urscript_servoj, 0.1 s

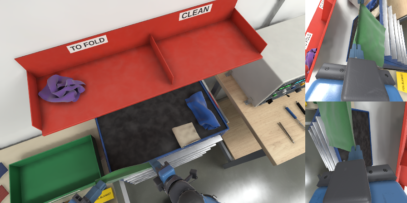R joints -50 26 125 -25 -104 -62, 485 130 247, 73 24 -64, 66 0 75, 2. L joints 46 21 112 86 -111 -115, 486 342 240, 52 -80 -30, -50 0 -87, 2. Torso joints 740. Base. Camera 390 156 991, 42 -14 -90, -37 -93 -2
servoj([-0.8792, 0.4478, 2.1734, -0.4345, -1.8105, -1.0868]) # right
rq_move(250) # right
servoj([0.8114, 0.3607, 1.9616, 1.4934, -1.9460, -2.0118]) # left
rq_move(250) # left
set_torso([0.740])
set_base([0.000, 0.000, 0.0000])

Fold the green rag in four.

servoj([-0.8779, 0.4463, 2.1740, -0.4359, -1.8121, -1.0872]) # right
servoj([0.8098, 0.3586, 1.9614, 1.4845, -1.9402, -2.0152]) # left
rq_move(252) # left
